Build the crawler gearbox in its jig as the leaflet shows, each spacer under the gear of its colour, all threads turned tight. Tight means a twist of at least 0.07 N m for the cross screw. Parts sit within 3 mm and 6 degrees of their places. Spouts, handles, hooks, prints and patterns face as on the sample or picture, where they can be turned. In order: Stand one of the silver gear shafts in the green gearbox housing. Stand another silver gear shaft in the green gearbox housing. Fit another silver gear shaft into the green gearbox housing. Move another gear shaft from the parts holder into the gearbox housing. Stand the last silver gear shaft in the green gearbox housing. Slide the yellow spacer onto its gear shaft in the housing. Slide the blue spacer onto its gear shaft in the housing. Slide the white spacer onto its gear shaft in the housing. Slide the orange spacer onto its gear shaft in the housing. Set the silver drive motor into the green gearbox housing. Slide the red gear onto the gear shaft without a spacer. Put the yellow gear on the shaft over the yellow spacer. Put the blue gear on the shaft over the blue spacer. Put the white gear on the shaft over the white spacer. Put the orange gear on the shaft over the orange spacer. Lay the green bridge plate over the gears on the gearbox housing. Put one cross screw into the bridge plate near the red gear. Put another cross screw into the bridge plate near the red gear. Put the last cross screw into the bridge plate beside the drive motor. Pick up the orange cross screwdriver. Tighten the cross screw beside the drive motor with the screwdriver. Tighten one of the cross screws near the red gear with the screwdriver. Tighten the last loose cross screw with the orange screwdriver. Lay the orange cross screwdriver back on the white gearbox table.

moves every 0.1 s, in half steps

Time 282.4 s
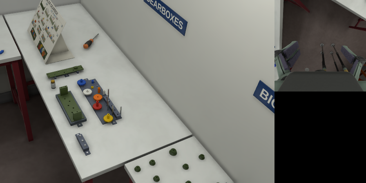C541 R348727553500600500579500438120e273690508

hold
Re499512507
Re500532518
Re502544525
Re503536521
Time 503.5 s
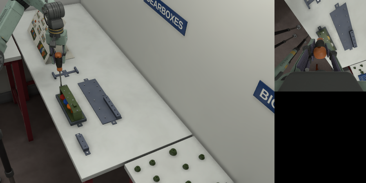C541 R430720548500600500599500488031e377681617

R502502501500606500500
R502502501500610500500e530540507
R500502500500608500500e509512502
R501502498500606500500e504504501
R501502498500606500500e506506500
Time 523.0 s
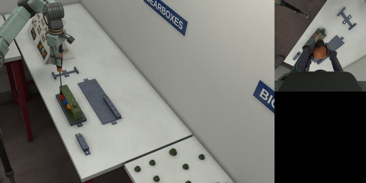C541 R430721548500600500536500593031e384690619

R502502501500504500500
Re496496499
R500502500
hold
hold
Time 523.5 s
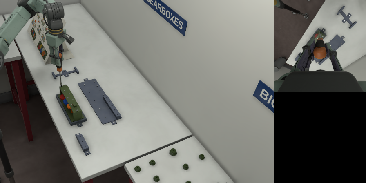C541 R430721548500600500538500592031e383690619

R500498500500492500500
R500492500500478500500
R500492500500446500500e472460492
R500496500500414500500e458442488
R500498500500396500500e471460491
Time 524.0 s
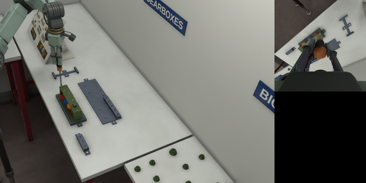C541 R430720548500600500502500600031e378683618

R501500498500394500500e491486495
R501500498500394500500e497494497
R500498497500398500500e497494497
R498498499500396500500e500500500
R500500500500396500500e500500500
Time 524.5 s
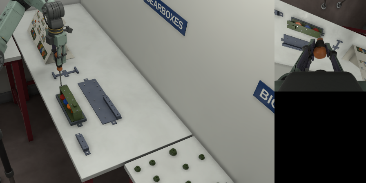C541 R430720547500600500419500559031e377681617

R503500500500396500500e506506502
R501500498500394500500e503502500
R501500498500398500500e498498499
R500500500500396500500e500500500
R500500500500396500500e502502501
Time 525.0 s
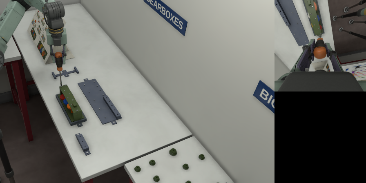C541 R430720547500600500406500467031e377681617

R500500500500396500500e497494497
R502500501500396500500e501500498
R502498501500398500500e504504501
R502500501500396500500e504504501
R500500500500394500500e502502501
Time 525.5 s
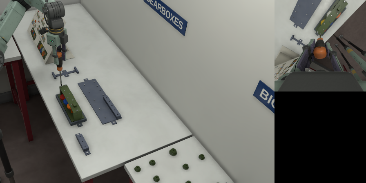C541 R431720547500600500473500404031e377681617

R500500500500398500500e496496499
R500500500500396500500e494494498
R499500502500398500500e497500500
R500500503500396500500e499502502
R500500503500396500500e505508504
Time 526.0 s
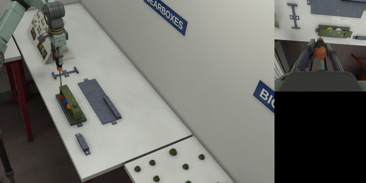C541 R431720548500600500562500422031e377680617

R500500500500400500500e497498500
R498504499500424500500e493494499
R500508500500450500500e503510505
R500508500500474500500e509516508
Re506510505
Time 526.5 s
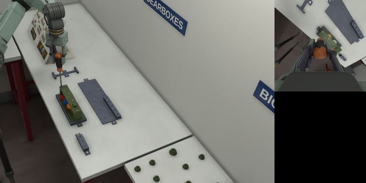C541 R431721548500600500596500472031e377682617

hold
R500502500500500500500
hold
R500502500500508500500
R500502500500546500500
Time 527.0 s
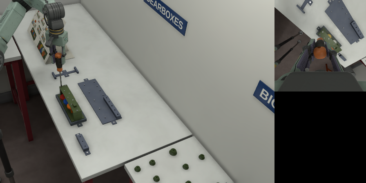C541 R430721548500600500595500468031e378682617

R500502500500586500500
R502502501500608500500e536546507
R503502500500612500500e512514502
R501502498500612500500e503502500
R501502498500612500500e503502500
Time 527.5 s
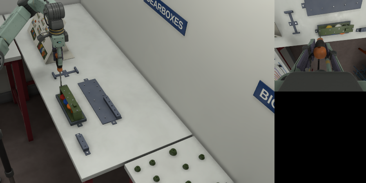C541 R431721547500600500527500404031e384690619

R500502500500610500500e500502500
R498502499500608500500e497498500
R498502499500612500500e502504501
R498502499500612500500e506506500
R500502500500610500500e500500500
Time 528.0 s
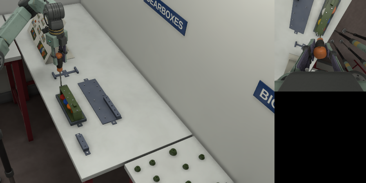C541 R431721547500600500433500426031e384690619

R500502500500610500500e494494500
R499502502500608500500e494494500
R499502502500608500500e500502500
R499502502500610500500e504508501
R498502499501608498500e503502500
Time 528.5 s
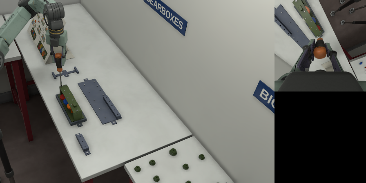C541 R430721547500600499401500516031e384691619

R500502500501608498500e500498500
R499502502500612500500e493492499
R500502503500612500500e494498500
R499502502500608500500e502506501
R500502500501610498500e503502500
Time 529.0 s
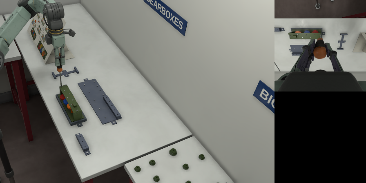C541 R430721547500600500460500592031e384690619

R500502500501604498500e500500500
R500500500500496500500e500500500
hold
hold
hold
hold
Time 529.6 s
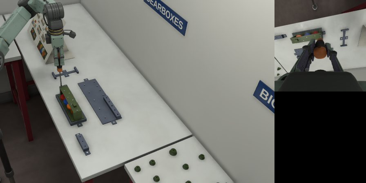C541 R430721547500600500468500595031e384690619

R500502500500510500500
R500504500500524500500e497498500
R500504500500540500500e493492499
R500504500500548500500
R500504500500534500500
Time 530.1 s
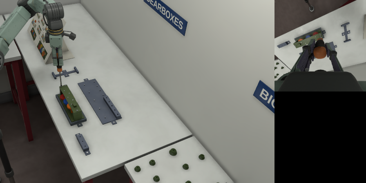C541 R430721547500600500492500600031e384691619

hold
hold
R500502500500494500500
R500498500500488500500
R500490500500490500500e491484498
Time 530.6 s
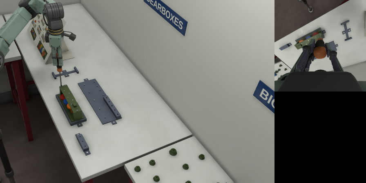C541 R430721547500600500493500600031e385691619

R502480501500494500500e494482495
R509472505500488500500e495480493
R516472509500478500500e495476491
R521486512500474500500e492480494
R519504511500476500500
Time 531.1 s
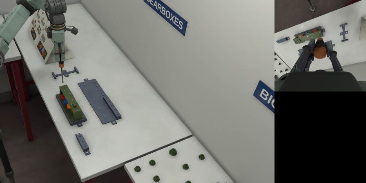C541 R433715549500600500479500598031e383686617

R515514507500482500500
R506514502
R502510501501498498500
R500504500
hold
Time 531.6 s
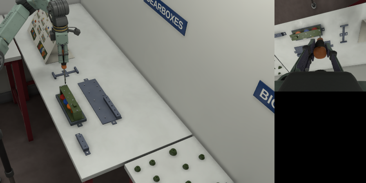C541 R435718550500600500471500596031e382686618

hold
R500500500499456502500e480472493
R501500498499412502500
R501498498500392500500e475468492
R501500498501394498500e496494499
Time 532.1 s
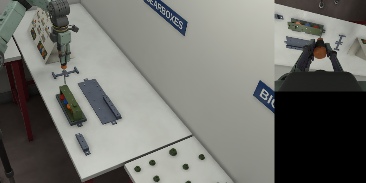C541 R435718550500600500428500570031e378680616

R502502501500392500500e500502503
R500500500500394500500e505508504
R500500500500392500500e502504501
R501500498500390500500e500500500
R502500501500392500500e500500500
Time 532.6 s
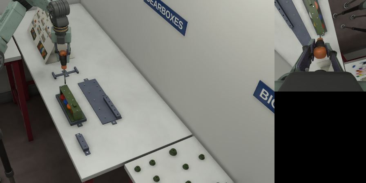C541 R435718550500600500402500478031e378681616

R502500501500392500500e502502501
R502500501500392500500e498498499
R501500498500392500500e497494497
R500500500500394500500e500500500
R500500500500392500500e502502501
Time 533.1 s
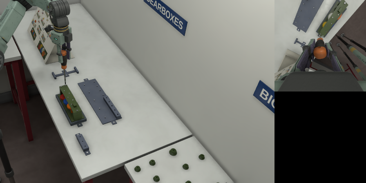C541 R435718550500600500465500406031e378680616

R500502500500392500500e506508502
R500500500500394500500e502504501
R499500502500394500500e497498500
R499500502500394500500e499500502
R499500502500392500500e502502501
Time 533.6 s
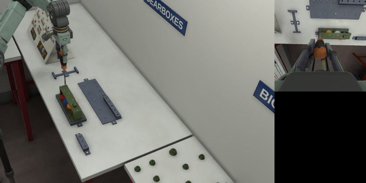C541 R435719550500600500559500419031e378681616

R500500500500392500500e498498499
R500500500500392500500e496494499
R499502502500396500500e499502502
R499506502500418500500e499502502
R500512500500450500500
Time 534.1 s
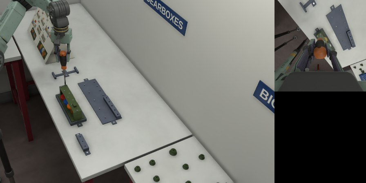C541 R435719550500600500600500497031e378681616

R500508500500474500500
hold
hold
R501504498500546500500
R501504498500588500500
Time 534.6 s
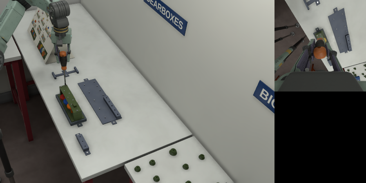C541 R435720550500600500600500497031e378681617

R501504498500606500500
R502504501500608500500e525538508
R500504500500612500500e506512502
R501504498500610500500e507510501
R501504498500608500500e504506501
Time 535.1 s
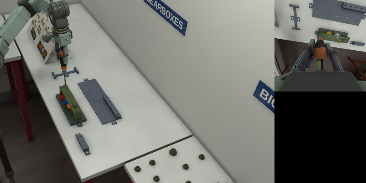C541 R435720550500600500554500416031e385690618

R501506498500608500500e500502500
R500504500500608500500e499502502
R498504499500608500500e502504501
R500504500500610500500e497498500
R498504499500608500500e496494499
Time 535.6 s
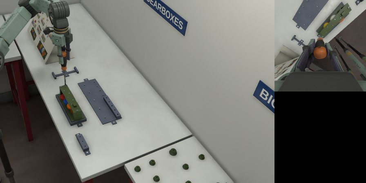C541 R435720550500600500460500408031e385690618

R498504499500608500500e500500500
R498504499500610500500e502504501
R500504500500608500500e498498499
R500504500500610500500e497498500
R500504500500608500500e504508501
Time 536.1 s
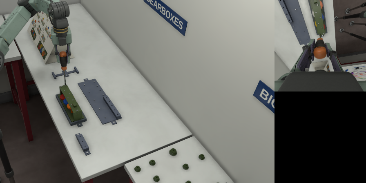C541 R435720550500600500402500481031e384689618

R500504500500610500500e504508501
R500504500500608500500e499502502
R499504502500608500500e500504503
R499504502500608500500e500506503
R499504502500608500500e497500500
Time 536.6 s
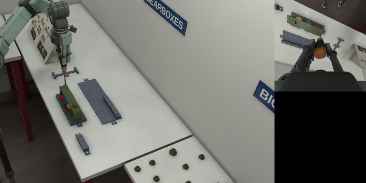C541 R435720550500600500430500571031e385690618

R500504500500610500500e494496500
R500504500500610500500e499500502
R502504501500610500500e502504501
R502504501500600500500e494496500
R500504500500564500500e492492501
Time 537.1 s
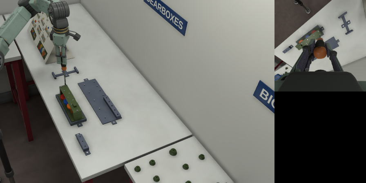C541 R435720550500600500518500598031e384689618

hold
R500502500500506500500
hold
hold
R500498500500494500500
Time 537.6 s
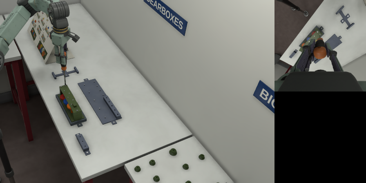C541 R435720550500600500529500596031e384689618

R500492500500480500500
R500492500500446500500e475464492
R498496499500414500500e461446488
R498498499500398500500e472464492
R500498497498396499500e491490498
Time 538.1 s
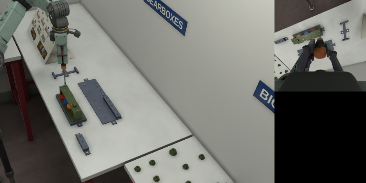C541 R435719550500600500474500597031e378680616

R501500498500394500500e498498499
R501500498500398500500e504504501
R501500498500396500500e506506502
R500500500500394500500e506508502
R500500500500396500500e504506501
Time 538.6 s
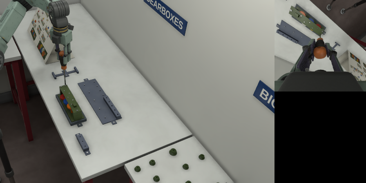C541 R435719550500600500406500534031e379681617

R501500498500396500500e500498500
R503500500500396500500e498496499
R502500501500396500500e501500498
R502500501500396500500e503504500
R500500500500396500500e500500500
